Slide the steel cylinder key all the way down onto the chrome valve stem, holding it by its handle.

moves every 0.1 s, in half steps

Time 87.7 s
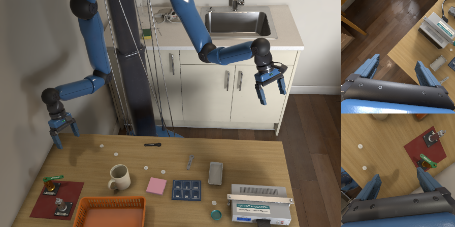C544 R368751475511596473451482415094e400718556 L598714492529589466412511453094e534699565

hold
B501499504
B502498516
B504496532
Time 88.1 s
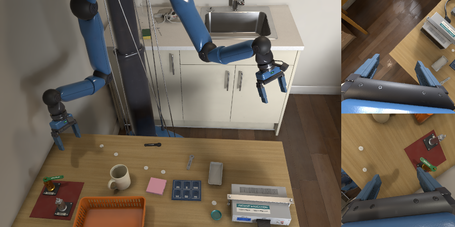C544 R371751472512596474454482413094e401718555 L601714497531589467414511450094e534699566

B506494546
B508493557
B508492565
B509491569
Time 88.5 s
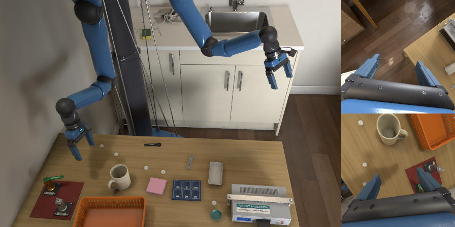C544 R395751457516596476471482406094e408718545 L616714523536589473424511436094e537699578

B509491569
L498498501 B509492565
B507493557
B506495547
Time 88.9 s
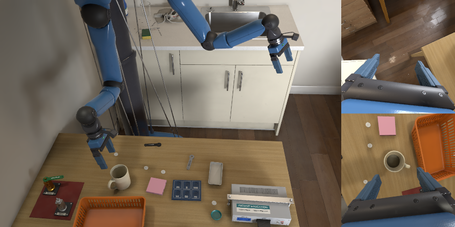C544 R421751446520596480489482402094e418718534 L626714552540589480437511423094e538699593

B504496533
B502498517
hold
hold
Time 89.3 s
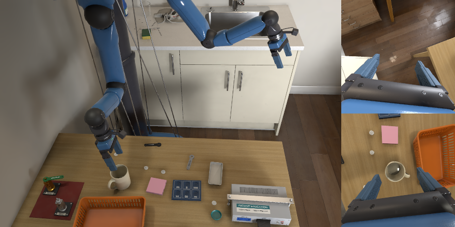C544 R428751444521596481493482402094e422718532 L628714560541589482441511420094e538699598

hold
hold
hold
R503500501500498500460
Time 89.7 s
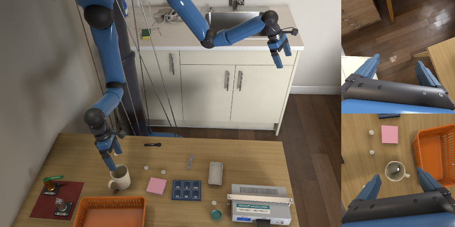C544 R427751444521596481493482402094e421718532 L628714560541589482441511420094e538699598

R515504505501494502460
R528508512501486502460
R542512517499470507500
R552516523496456514460
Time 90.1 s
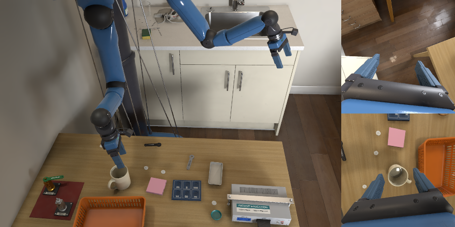C544 R435753447520597484511482402069e422718533 L628714559541589482441511420094e538699598

R551516524493448516464
R541514520491448517500
R533512518492448518500
R528510516492448518500
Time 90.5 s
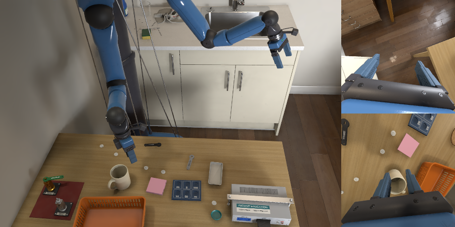C544 R443756452513598485550480416040e421718536 L628714560541589482441511420094e538699598

R525510516494448517500
R525510516494450517500
R526510513492450518500
R524510514492448518500
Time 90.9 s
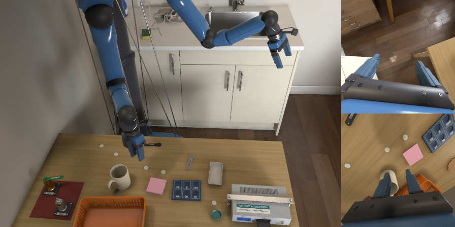C544 R449759455505598483581486443040e420718538 L628714559541589482441511420094e538699598

R524510514494448517500
R523510512495450519500
R523510512495450519500
R522508510495448519500
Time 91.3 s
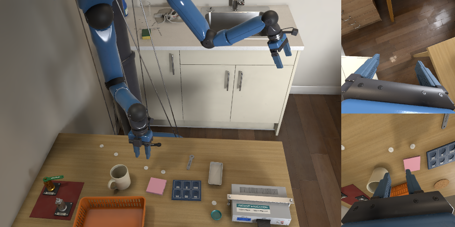C544 R454761458498598479598498479040e419718539 L628714559541589482441511420094e538699598

R522508510495448519500
R522508510495450519500
R524508509496450521500
R523508508496450521500
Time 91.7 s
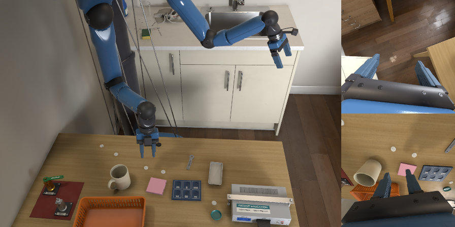C544 R459763460492596473597513518040e417718539 L628714560541589482441511420094e538699598

R523508508496450521500
R523508508497450523500
R522506506497450523500
R524506505495450524500
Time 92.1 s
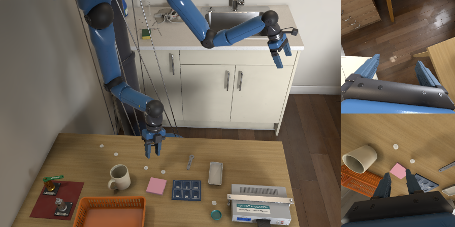C544 R464765461487593466580530552040e417718538 L628714559541589482441511420094e538699598

R525506507495452524500
R525506507497452523500
R525506504498452524500
R525506504496452525500
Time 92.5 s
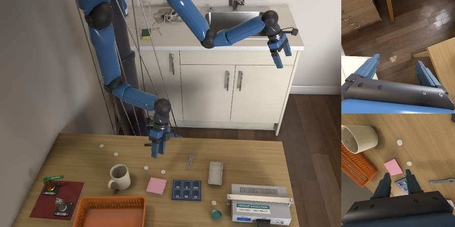C544 R470766462483589458548544575040e417718537 L628714560541589482441511420094e538699598

R525506504496452525500
R525506504497452527500
R528504505495452528500
R528504505495454528500
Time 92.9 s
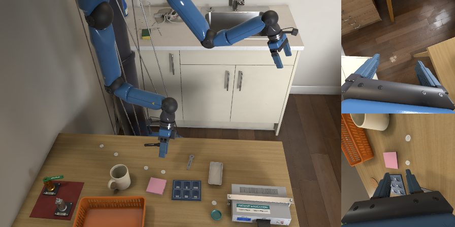C544 R476767463482584449508553585040e418718535 L628714559541589482441511420094e538699598

R528506505496454530500
R530506504496454530500
R530506504497456531500
R531506506497456531500
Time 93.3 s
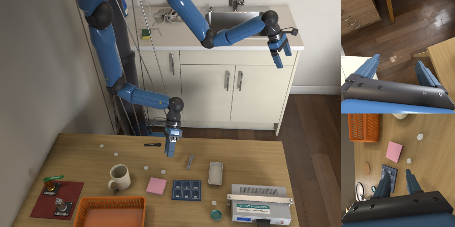C544 R482769464482578441466552579040e421718534 L628714559541589482441511420094e538699598

R531506506495456532500
R531508506496458534500
R532508507496458534500
R533510506496458534500
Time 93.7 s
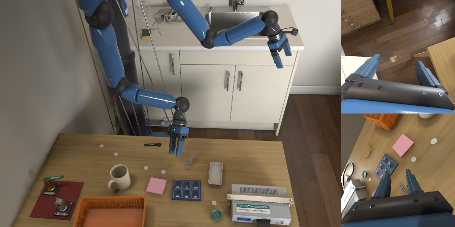C544 R490771465483572433431540560040e425718532 L628714559541589482441511420094e538699598

R537514509496460537500
R544516509496460537500
R553524512498462538500
R556534514501468538500
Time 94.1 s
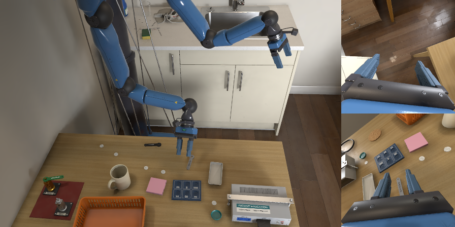C544 R500775467483565426408517536040e433717530 L628714560541589482441511420094e538699598

R546540513503480533500
R531536510504490523500
R515524505505496513500
R504512502504500507500
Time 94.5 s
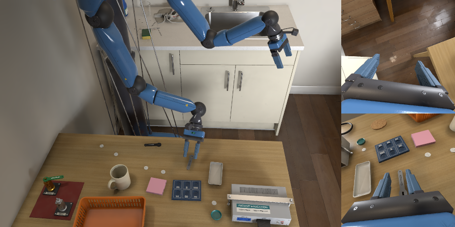C544 R506782469478564426404501529040e446715528 L628714559541589482441511420094e538699598

R498506501
hold
hold
hold
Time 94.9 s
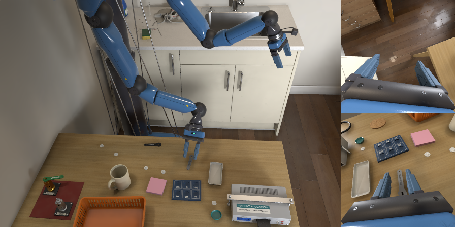C544 R506783469477564427404500530040e447714528 L628714559541589482441511420094e538699598

R499510498
R496520498
R495526496
R496528498500498500500
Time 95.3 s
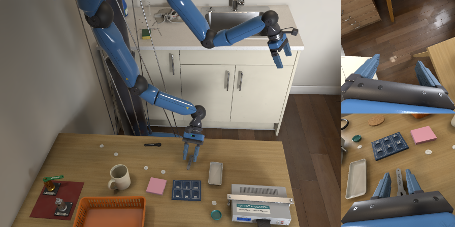C544 R505787468477564427404500530040e448714527 L628714559541589482441511420094e538699598

R499524498
R500516500
R500510500
hold
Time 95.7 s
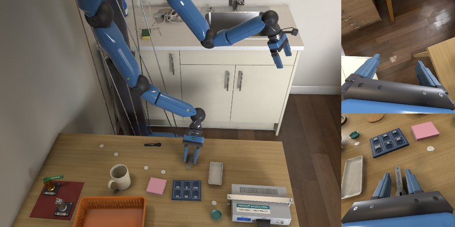C544 R505791468478564427404500529040e450713527 L628714559541589482441511420094e538699598

hold
R500500500500500500460
hold
hold
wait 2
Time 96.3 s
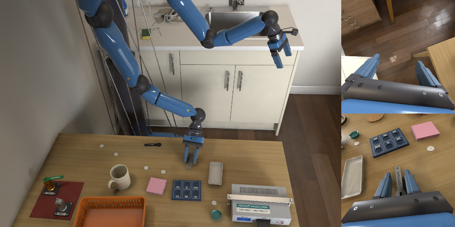C544 R505791468478564427404500529028e450713527 L628714559541589482441511420094e538699598

hold
hold
hold
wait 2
R500492500500500496500
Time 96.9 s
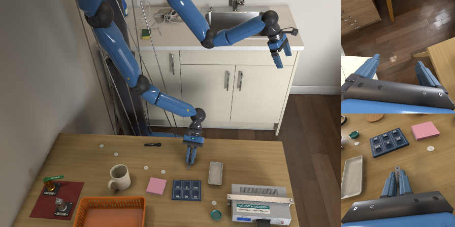C544 R505791468478564427404500529014e450713527 L628714559541589482441511420094e538699598

R498482501499500489500
R496462500495500480500
R496442500493500472500
R494426497491502468500
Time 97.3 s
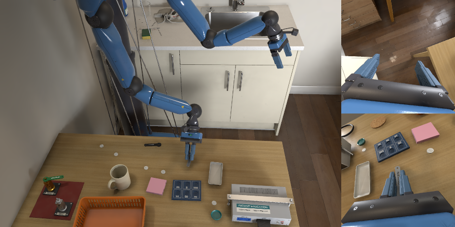C544 R505783468487565425405514529014e439716529 L628714559541589482441511420094e538699598

R492416493490502466500
R485410481488500467500
R478410464483498470500
R467420443477494476500
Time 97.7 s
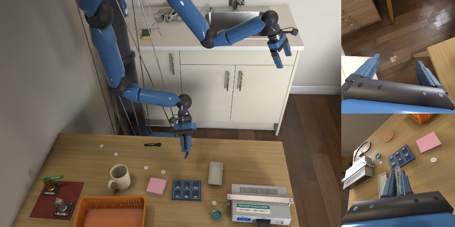C544 R501764464502560420412539526014e424718533 L628714560541589482441511420094e538699598

R455434424472492484500
R450456416471488493500
R452474415470484503500
R455484417470484508500
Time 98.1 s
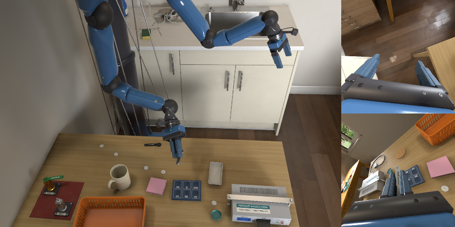C544 R491754447513542410413548509014e414718537 L628714559541589482441511420094e538699598

R455490420472482511500
R454490418474482515500
R453490417475482517500
R448492417476482518500
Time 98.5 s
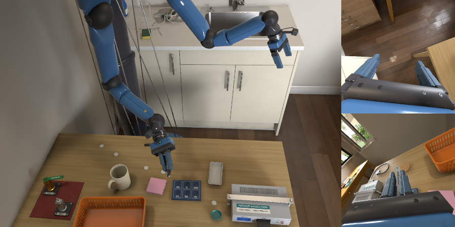C544 R481751429523526406408538489014e415718540 L628714560541589482441511420094e538699598

R442492418478482522500
R436492424482482524500
R430494429484482525500
R422496436487482526500
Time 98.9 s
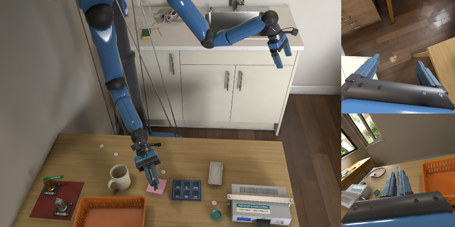C544 R468750412532517407406519471014e420718538 L628714559541589482441511420094e538699598

R417498446490482527500
R411500461494482526500
R408502472497482527500
R408502483500482528500
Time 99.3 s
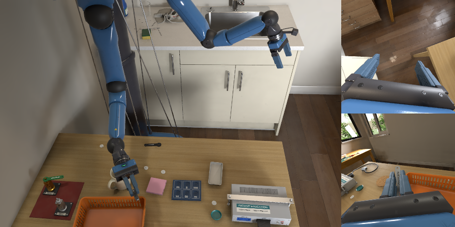C544 R449750403542519411410499457014e422718532 L628714559541589482441511420094e538699598

R409504494501482527500
R412506504503480526500
R415506512506478527500
R419506516508478526500
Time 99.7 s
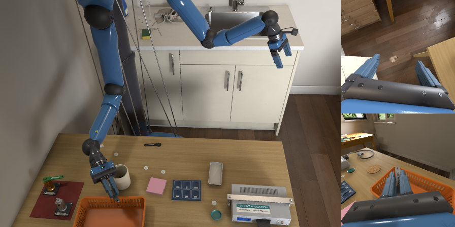C544 R429751403550531419420482443014e420718527 L628714559541589482441511420094e538699598

R423508518511480524500
R427508521513480523500
R426506524516478521500
R419508528520478519500
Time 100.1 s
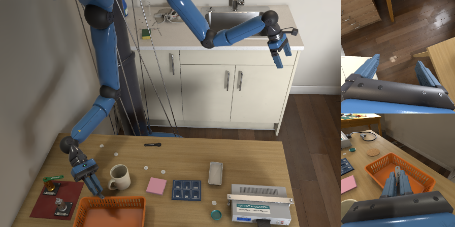C544 R412753408556547431433476430014e415717520 L628714559541589482441511420094e538699598

R408510529522482518500
R400512531523488512500
R394516532522496506500
R399528529521506497500
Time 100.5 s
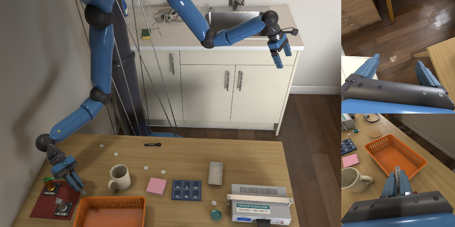C544 R390756416557562445442483420014e405714511 L628714559541589482441511420094e538699598

R414538523520512491500
R446536514517510490500
R478528506513506490500
R496520500508504493500
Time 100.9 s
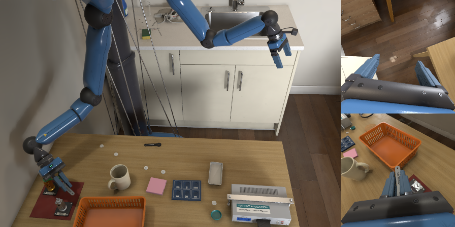C544 R377763420558564450436498423014e397711507 L627714560541589482441511420094e538699598

R499510498503502498500
R500502500502500499500
R500500500
hold
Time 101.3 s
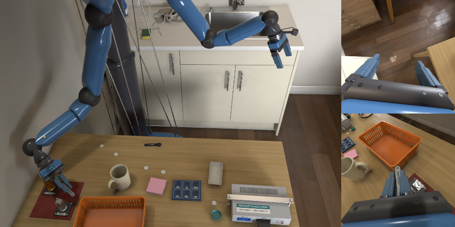C544 R377765419559564451435500424014e396710506 L628714559541589482441511420094e538699598

hold
R498498488
R492500474
R488502463
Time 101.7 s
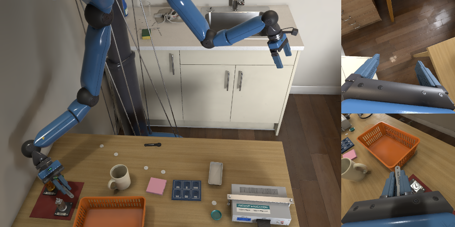C544 R376765417559564451436500424014e394708503 L628714560541589482441511420094e538699598

R485502458
R487502461501502502500
R489502469
R493500479
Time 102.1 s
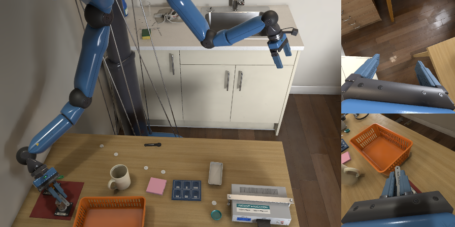C544 R374766408558564450435500424014e389703495 L628714559541589482441511420094e538699598

R494500485
R497504490
R498506497
R499504498
